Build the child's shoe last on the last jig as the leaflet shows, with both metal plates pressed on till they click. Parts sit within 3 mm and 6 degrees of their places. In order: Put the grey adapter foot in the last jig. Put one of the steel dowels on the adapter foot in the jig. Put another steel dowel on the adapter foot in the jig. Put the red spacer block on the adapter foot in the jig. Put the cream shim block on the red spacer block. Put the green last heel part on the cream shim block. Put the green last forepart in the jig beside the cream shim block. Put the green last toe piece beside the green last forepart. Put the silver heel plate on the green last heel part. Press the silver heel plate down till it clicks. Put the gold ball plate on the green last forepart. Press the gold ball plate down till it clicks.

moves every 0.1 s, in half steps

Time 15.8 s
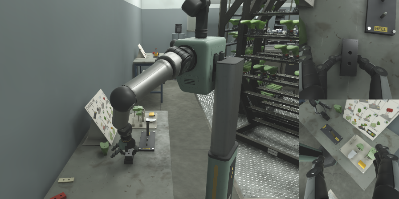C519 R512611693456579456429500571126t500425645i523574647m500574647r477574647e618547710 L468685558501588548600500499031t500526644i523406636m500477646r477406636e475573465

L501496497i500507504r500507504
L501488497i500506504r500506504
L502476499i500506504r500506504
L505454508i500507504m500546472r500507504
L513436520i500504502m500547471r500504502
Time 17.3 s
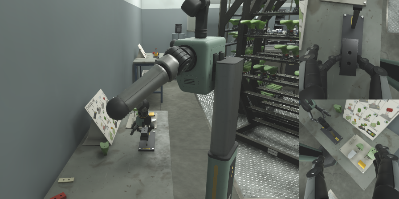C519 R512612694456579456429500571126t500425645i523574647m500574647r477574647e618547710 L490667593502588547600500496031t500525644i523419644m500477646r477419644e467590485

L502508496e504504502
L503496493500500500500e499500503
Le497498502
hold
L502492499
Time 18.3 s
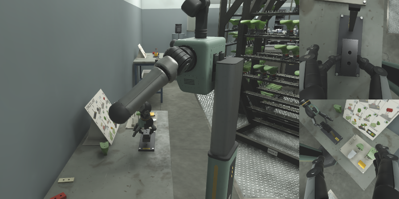C519 R512612694456579456429500571126t500425645i523574647m500574647r477574647e618547710 L493673600502588547600500496031t500525644i523419644m500477646r477419644e468597492

L504510502
L501502494
hold
hold
hold
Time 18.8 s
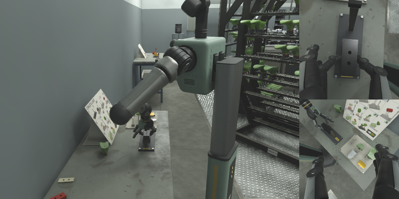C519 R512611693456579456429500571126t500425645i523574647m500574647r477574647e619547710 L493675600502588547600500496031t500525644i523419644m500477646r477419644e469598492

hold
L501492497
L500494496
L501498494
L501500494
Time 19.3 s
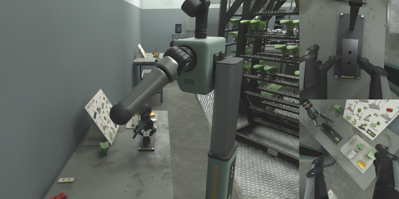C519 R512612694456579456429500571126t500425645i523574647m500574647r477574647e618547710 L493676600502588547600500496031t500525644i523419644m500477646r477419644e469598492

L502498496e500498507
L502498499e497496509
L502498496
L501500494
L502502496
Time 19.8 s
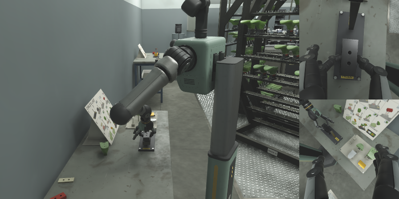C519 R512612694456579456429500571126t500425645i523574647m500574647r477574647e618547710 L493678600502588547600500496031t500525644i523419644m500477646r477419644e470598492

L501502497
L501500497
L501498497
L502500496
L502500496
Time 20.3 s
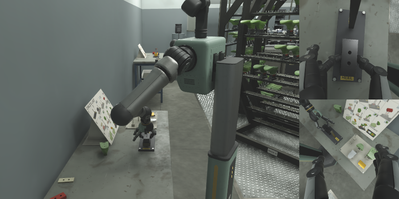C519 R512612694456579456429500571126t500425645i523574647m500574647r477574647e618547710 L493680600502588547600500496031t500525644i523419644m500477646r477419644e470599493

L500500496
L500500496
hold
L501494497
hold
hold
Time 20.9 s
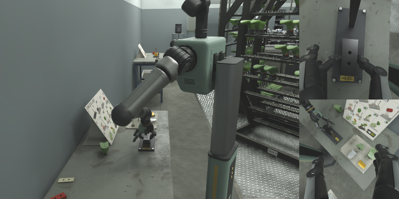C519 R512612694456579456429500571126t500425645i523574647m500574647r477574647e618547710 L493682600502588547600500496031t500525644i523419644m500477646r477419644e471600492

L500500500498500501500t500483494m500527489
Lt500499500m500501500
L499498498500498500500t500501500m500499500
hold
L501500497t500500499
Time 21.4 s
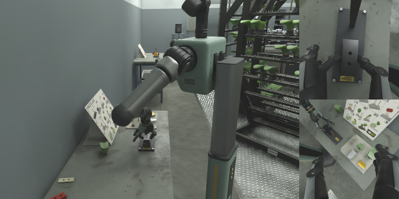C519 R512611693456579456429500571126t500425645i523574647m500574647r477574647e618547710 L493681600501588547600500497035t500528645i523419644m500475647r477419644e471600493

Lm500499500
Lt500504500i500499499m500495500r500499499
Lt500508500i500489493m500490500r500489493
Lt500510500i500484490m500492500r500484490
Lt500506500i500487491r500487491
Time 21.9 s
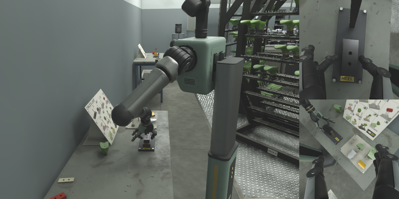C519 R512612694456579456429500571126t500425645i523574647m500574647r477574647e618547710 L493682600501588547600500497049t500534645i523411639m500467646r477411639e471600493

Lt500502500i500488491r500488491
Li500492494r500492494
hold
L501500494i500497497r500497497
Li500499499r500499499
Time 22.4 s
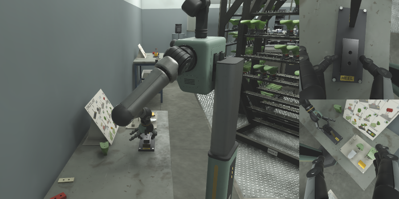C519 R512612694456579456429500571126t500425645i523574647m500574647r477574647e618547710 L493682600501588547600500497052t500536644i523398630m500466646r477398630e471600493

hold
L502498499
hold
L502490499t500497500m500503500
L501476497t500493500m500507500
L500456500503500501500t500490500m500510500
L499434506506500501500t500489500m500511500
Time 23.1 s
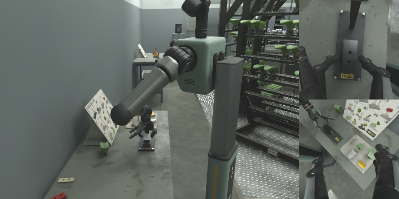C519 R512612694456579456429500571126t500425645i523574647m500574647r477574647e618547710 L493677600501588547600501497042t500531645i523397629m500471647r477397629e470599492

L495418522510502501500t500496500m500506499e477474508
L489408550517502501500t500486496i500504504m500521493r500504504e474480519
L485414576523502502500t500499500i500500499m500501500r500500499e478494536
L482430597523500502500t500497501i500500499m500499502r500500499e482508552
L479446611520500501500t500492498i500501501m500509497r500501501e482516576
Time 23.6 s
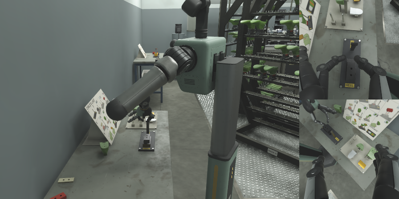C519 R512611693456579456429500571126t500425645i523574647m500574647r477574647e618547710 L490654616500579561600503496022t500522644i523399630m500482645r477399630e464596499

L479464618514502503500t500501501i500498499m500497501r500498499
L478482621t500501501m500497501
L477494622498500504500
L477512620491500504500
L479532611484500505500e531524640
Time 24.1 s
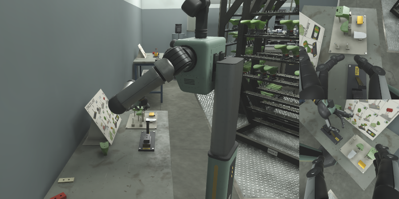C519 R512612694456579456429500571126t500425645i523574647m500574647r477574647e618547710 L483651651499578563600505495024t500522645i523397629m500480646r477397629e462600532

L485548588482500505500e549532616
L495560558483500504500
L495556529489500505500
L497544509495500503500
L499524498498498501500
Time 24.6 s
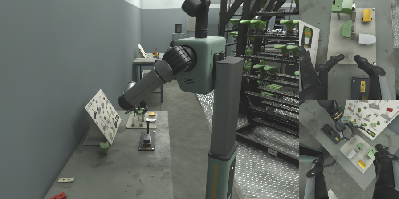C519 R512612694456579456429500571126t500425645i523574647m500574647r477574647e619546710 L481664666497585553600507494024t500522645i523397629m500480647r477397629e471605552

L501508494
hold
hold
hold
hold
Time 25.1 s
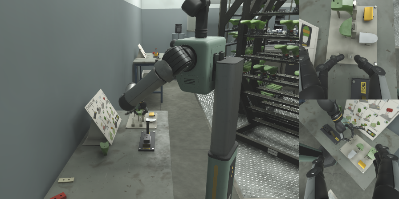C519 R512612694456579456429500571126t500425645i523574647m500574647r477574647e618546710 L481666666497585552600507494024t500522645i523397629m500480647r477397629e471605552

hold
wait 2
L502508499
L506520501
L506536498
L503544498
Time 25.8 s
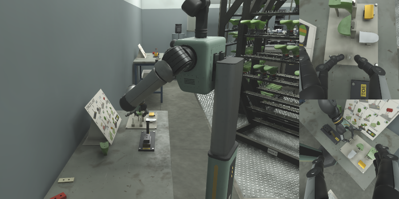C519 R512612694456579456429500571126t500425645i523574647m500574647r477574647e618546710 L482671666497585552600507494024t500522645i523397629m500480647r477397629e473607552

L501544494
L501534497e506504506
L501524497e502500506
L501514497
hold
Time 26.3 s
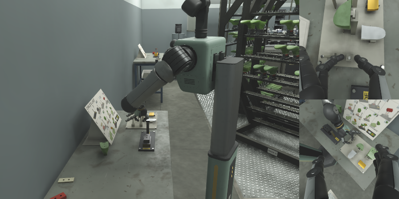C519 R512612694456579456429500571126t500425645i523574647m500574647r477574647e618547710 L482680666497585552600507494024t500522645i523397629m500480647r477397629e474608552

hold
hold
hold
L500500496t500496500m500503500
L500502496500498500500t500495500m500505500
Lt500495500
